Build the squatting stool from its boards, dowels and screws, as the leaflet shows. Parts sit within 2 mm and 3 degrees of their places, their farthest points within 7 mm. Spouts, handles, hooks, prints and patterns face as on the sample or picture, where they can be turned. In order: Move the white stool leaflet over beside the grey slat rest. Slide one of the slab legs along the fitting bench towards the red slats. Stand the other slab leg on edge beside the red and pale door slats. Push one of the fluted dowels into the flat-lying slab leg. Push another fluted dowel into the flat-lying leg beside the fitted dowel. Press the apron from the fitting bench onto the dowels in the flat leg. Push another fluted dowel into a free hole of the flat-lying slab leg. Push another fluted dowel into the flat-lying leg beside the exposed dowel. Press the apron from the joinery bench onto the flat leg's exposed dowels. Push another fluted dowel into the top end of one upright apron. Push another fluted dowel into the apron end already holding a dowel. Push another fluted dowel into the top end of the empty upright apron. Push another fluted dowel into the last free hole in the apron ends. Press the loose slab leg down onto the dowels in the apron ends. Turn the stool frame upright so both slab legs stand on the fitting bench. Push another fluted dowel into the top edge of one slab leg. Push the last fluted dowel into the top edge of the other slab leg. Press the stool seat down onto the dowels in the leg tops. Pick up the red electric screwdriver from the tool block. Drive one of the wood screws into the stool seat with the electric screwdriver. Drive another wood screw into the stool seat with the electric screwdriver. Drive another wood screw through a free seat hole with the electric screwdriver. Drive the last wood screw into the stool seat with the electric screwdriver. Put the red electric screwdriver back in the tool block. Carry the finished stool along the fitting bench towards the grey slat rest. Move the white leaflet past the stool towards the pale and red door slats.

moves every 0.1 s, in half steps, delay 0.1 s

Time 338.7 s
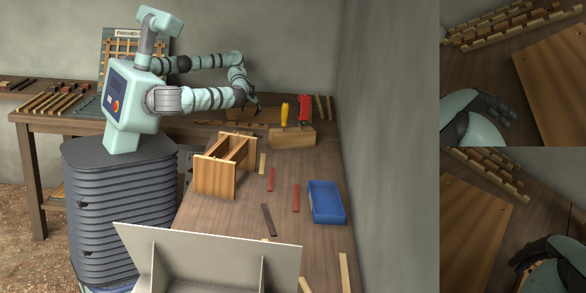C524 R540705812483595528595523478054t513506604i517573606m504573605e518659730 L539705864479592468410469470054t512494605i518427605m504427605e459657843

R500498497
hold
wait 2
R500496494
hold
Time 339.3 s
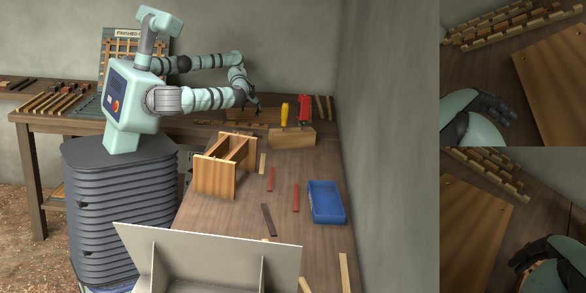C524 R540705812483594528595523478054t513506604i517573606m504573605e518659730 L539705864479592467410469470054t512494605i518427605m504427605e459657843

R500496494
hold
hold
R497508500502502501500 L494506492
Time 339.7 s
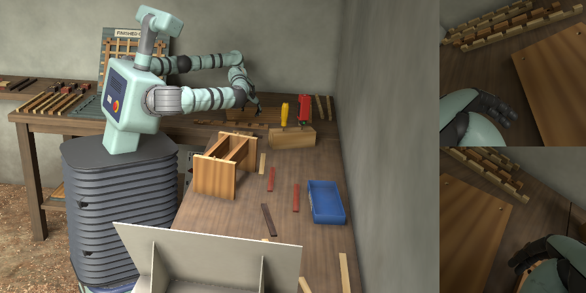C524 R541705812483594528595523478054t513506604i517573606m504573605e518659729 L539705864479592468410469470054t512494605i518427605m504427605e459657843

R496520502 L492518488501498498500
R496534505 L492532485
R496542507 L492540482
R496534510 L493534481
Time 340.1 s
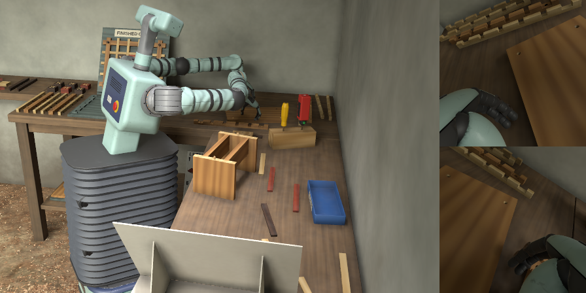C524 R540712813483594529594524477054t513506604i517573606m504573605e517662731 L538711862479592468410469469054t512494605i518427605m504427605e456660845

R498520511 L496518480
R497506513 L498506477
R497498516 L497498476
R497498519i501499500 L497496473
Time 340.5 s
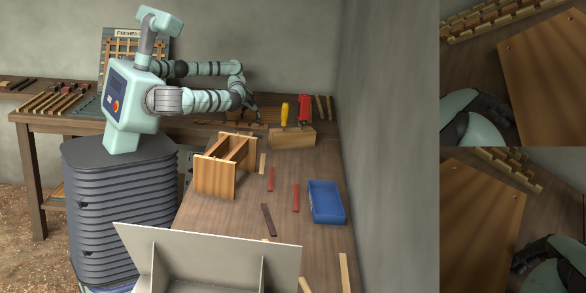C524 R540716817483594529594524477055t513506604i516574605m504572605e513665734 L538715859480593468410470469055t512494605i516426605m504427605e454664846

R497498519502498501500 L500498473i502503501
Ri506496500 L501500477i505506501
Ri508494501 Li507509501
Ri508492501m501499500 Li508511502
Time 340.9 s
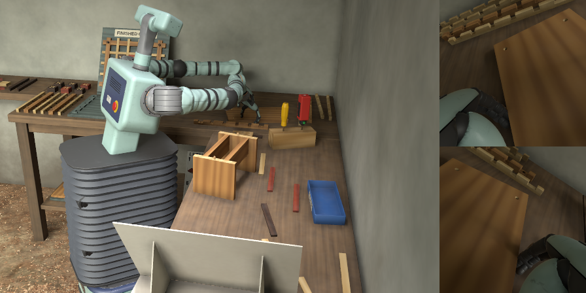C524 R540716818484595528594523476058t513506604i512578604m503574605e510664738 L538715857480593469411470467058t512494604i511420604m503426605e453664847

R493498508i509491501 Li509512502
Ri509489501 Li509513502
Ri510488501 Li509514501
R492490509i510486501m501499500 L501492480i509516501
R491476511i510484501 L501480477i510517501
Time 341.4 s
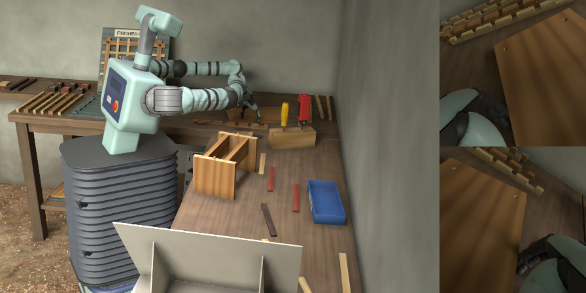C524 R541716818484595528594523475058t513506604i513579604m503574605e510664738 L538715857481593469411470466058t512494604i512421604m503426605e453664848

R492454506504492501500i510483501 L498456472496504499500i510518501
R490432496504488501500i510481501 L495432464496502499500i510519500
R489418488504484501500t500502500i508489502 L493418454496500499500i510520500e498462509
R493412483506482500500t500503500i506492502 L492412448496498499500i510520500
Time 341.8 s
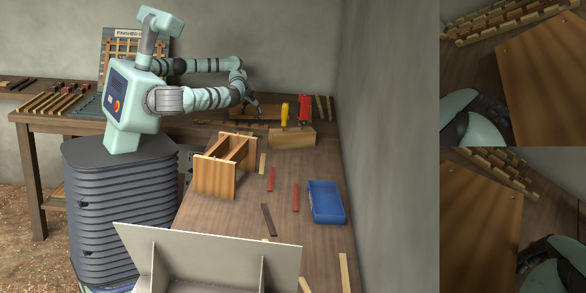C524 R541709818483595527594524476059t513505604i513580604m503574605e513660736 L537708856481593469412469464057t512494604i513422605m503427605e451660850

R496412480504480501500i505493502 L492410448494498498500i510521499
R496410480504480501500 L494408449494496498500i510520499
R494410479503480500500 L492408448494496498500i508519499
R494410479503478500500 L490410444494496498500i508516499
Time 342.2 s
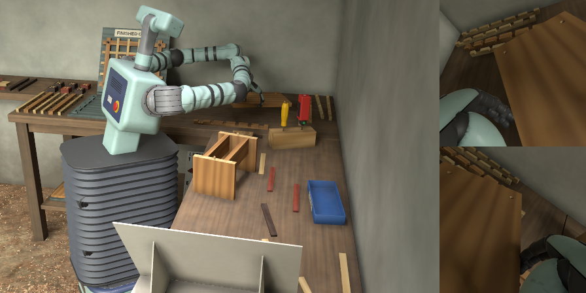C524 R543691812481594527596524484061t513508604i510587603m501576605e519653729 L535690850483593467415469456054t512494604i516428605m504427605e448650853

R495412472504476501500 L490412438494492498500
R496416465504472501500 L491414428494488498500i508513498
R500426457504468501500 L487424417496486499500i508511499
R500438452504466501500 L485436410496482499500i508510499
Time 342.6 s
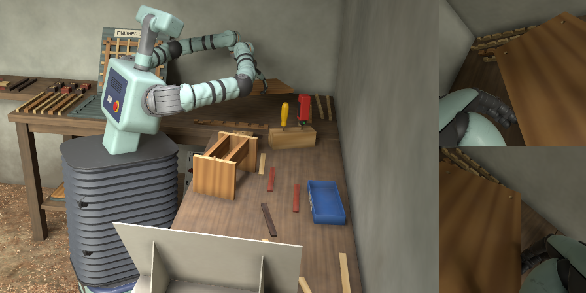C524 R544673804478595524597524495062t513508604i509588602m501577605e523644721 L533672841488593465421470447052t512494605i517432605m504427605e447640853

R501454450504464501500 L485452405494480498500i508509499
R501470450504462501500 L485468405494480498500i508508499
R498482453504462501500 L488480407494480498500i508508499
R498488456503464500500 L488488410495482496500i508507499
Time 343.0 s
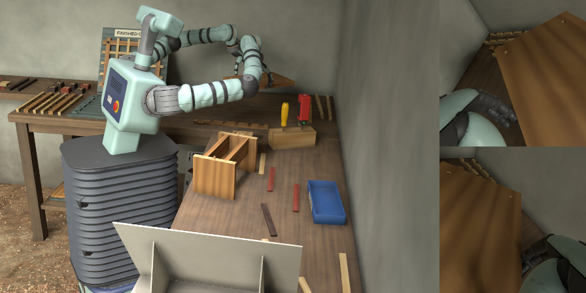C524 R548664791473594519596524514062t513508604i509588602m500577605e528643708 L529663825495593464433470432053t512494605i518431605m504427605e447631851

R495492466502470501500 L492492424495488496500
R490494481503476503500 L495492445496494499500i507509500
R486494495 L499492465497498497500i507509500
R483496507504488501500 L501492477495504496500
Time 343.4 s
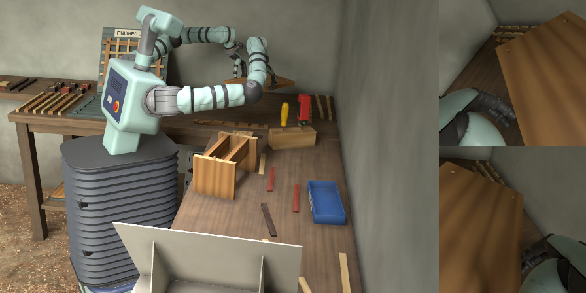C524 R550663781471595515593524529062t513508604i509588602m501577605e530645700 L527663813500593464444470423054t512494605i519428605m504427605e449626848

hold
hold
R482494508
Li507512500 B498499501
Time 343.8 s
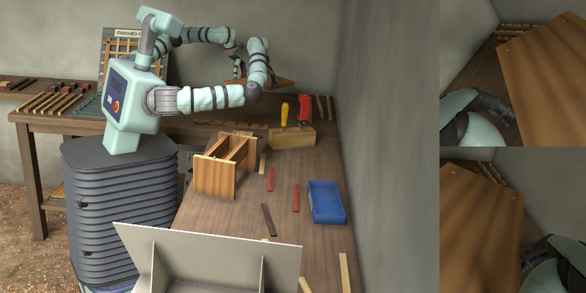C524 R550663781471595515592524530062t513508604i509588602m501577605e530645699 L527663812501593463445469422055t512494605i518426605m504427605e449626848

B494495502
B490490503
Li507513500 B485486505
B479482506
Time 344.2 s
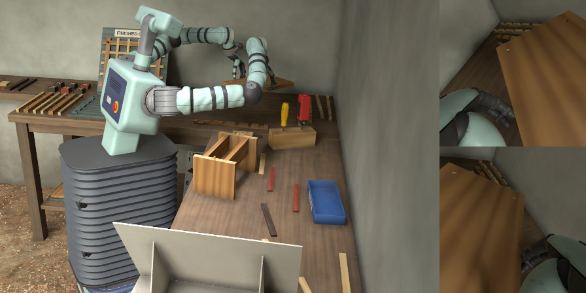C524 R549663780471595514592524531062t513508604i509588602m501577605e529645696 L525663810501593463446469422055t512494605i518425605m504427605e447625845

Li507514500 B474478507
B470474509
Li506514499 B467470511
Li506514499 B463466511
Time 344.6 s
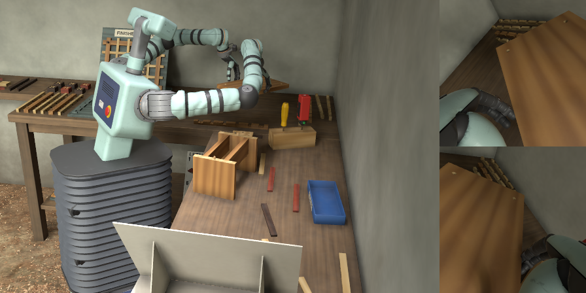C524 R542663769470595514591524533062t513508604i509588602m501577605e525645686 L518663799502593463448469421055t512494605i518426606m504427605e439625832

B459463512
B456461513
B454459514
B452456515
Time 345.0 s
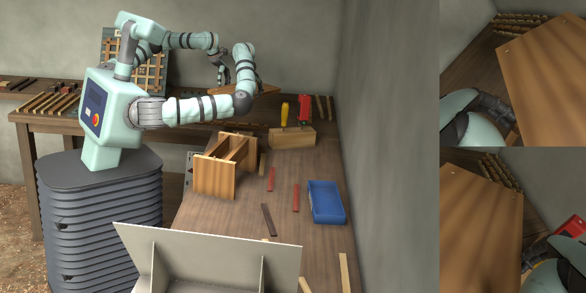C524 R532663751470595512590524537062t513508604i509588602m501577605e517645668 L507663780503593463451469419054t512494605i518428605m504427605e426625811

B450454516
B449454516
B448454515
B447453516
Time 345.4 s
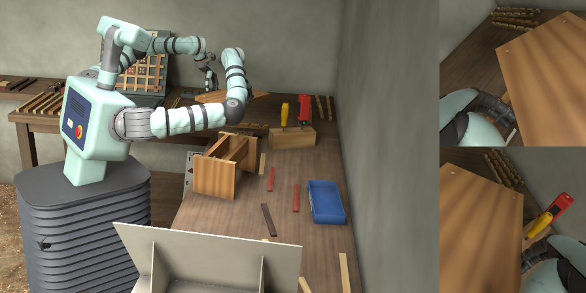C524 R520663729469595511588524541062t513508604i509588602m501577605e510645645 L493663757505593463455469416054t512494605i518428605m504427605e412626784

B447452516
Li507512500 B449453516
B450454515
B451456515
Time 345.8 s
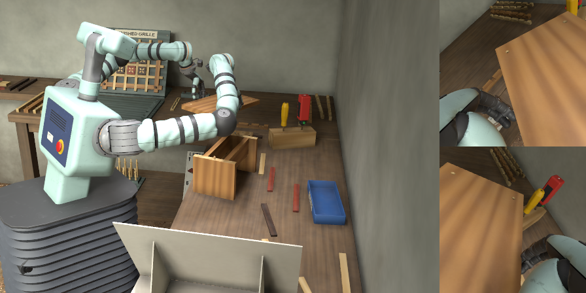C524 R508663705469595510586524545062t513508604i509588602m501577605e502645621 L480662732507593464459470414054t512494605i518428605m504427605e398626755

B452458514
Li507512499 B455459514
Li507512499 B458462513
B461465511
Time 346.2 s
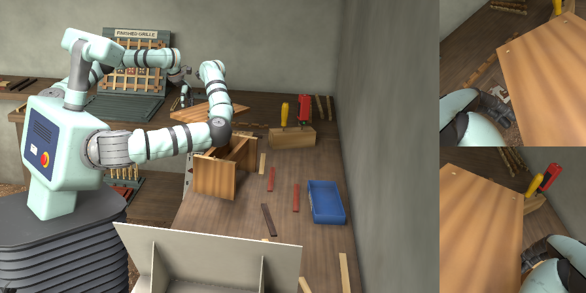C524 R499664685468595507584524549062t513508604i509588602m501577605e498645598 L470664710509593463463469413054t512494605i518427606m504427605e387625727

B466467513
B472470513
Li507511500 B476476508
B478481505
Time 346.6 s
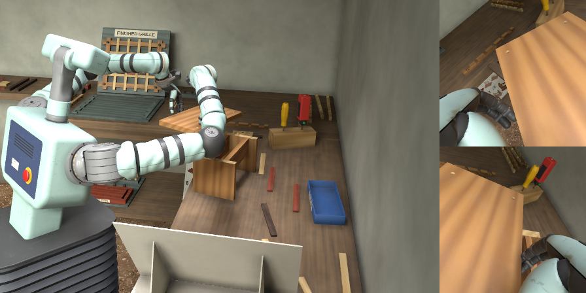C524 R493663666468595507582524552062t513508604i509588602m501577605e494645582 L462662690510593465466470411054t512494605i518428605m504427605e379625707

Li507511500 B482486504
B487491503
B492495502
hold
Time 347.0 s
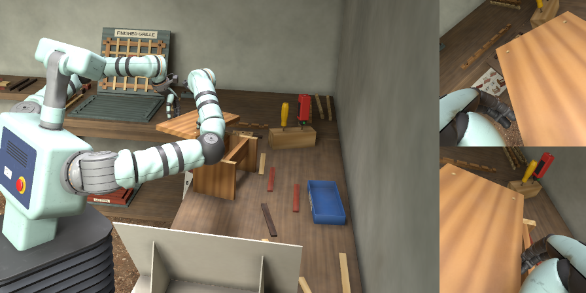C524 R490663658468594507581524553062t513508604i509588602m501577605e492645574 L460663682510593465467470411055t512494605i518427606m504427605e376626697

hold
Li507512499
hold
hold
